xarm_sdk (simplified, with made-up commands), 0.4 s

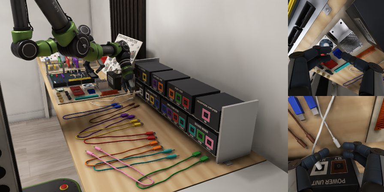R 537 26 821, 11 0 -99, 4 100 1, 30, tips 0 -24 130, 12 23 131, -12 23 131. L 417 282 881, -4 -3 -100, 63 -77 0, 21, tips 0 20 130, 12 -18 131, -12 -18 131. Base. Camera 48 -1191 1305, 40 85 -36, 91 -43 0
right.set_servo_cartesian([537.0, 25.7, 821.0, 179.6, 6.1, 177.8])
right.set_gripper_position(203)
right.move_thumb(0.0, -24.2, 129.6)
right.move_index(11.5, 23.0, 130.9)
right.move_middle(-11.5, 23.0, 130.7)
left.set_servo_cartesian([416.9, 281.5, 880.7, -180.0, 3.1, 39.4])
left.set_gripper_position(142)
left.move_thumb(0.0, 19.6, 129.7)
left.move_index(11.5, -18.5, 130.7)
left.move_middle(-11.5, -18.5, 130.7)
base.move(0.0, 0.0, 0.0)

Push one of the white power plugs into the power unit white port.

right.set_servo_cartesian([538.7, 25.5, 780.1, 180.3, 6.3, 176.3])
right.set_gripper_position(201)
right.move_thumb(0.0, -24.0, 129.6)
right.move_index(11.5, 22.8, 130.8)
right.move_middle(-11.5, 22.5, 130.6)
left.set_servo_cartesian([416.2, 281.6, 880.9, -180.0, 3.1, 39.4])
left.set_gripper_position(144)
left.move_thumb(0.0, 19.9, 130.0)
left.move_index(11.5, -18.1, 130.9)
left.move_middle(-11.5, -18.1, 130.9)
